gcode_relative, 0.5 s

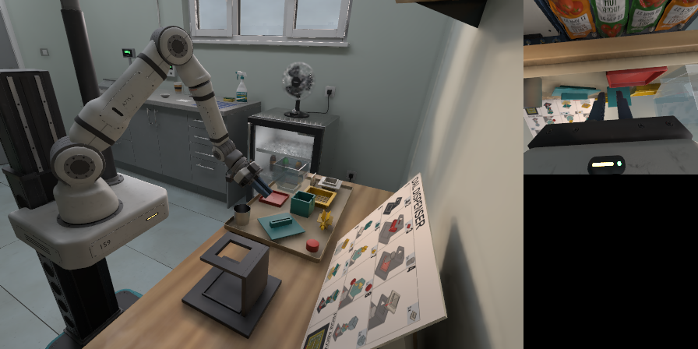R 431 403 870, 82 2 -57, -2 100 0, 20. Base. Camera 791 -349 1322, -42 81 -42, 88 47 4

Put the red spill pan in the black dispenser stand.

G91 G1 X1.3 Y-2.3 Z-22.2
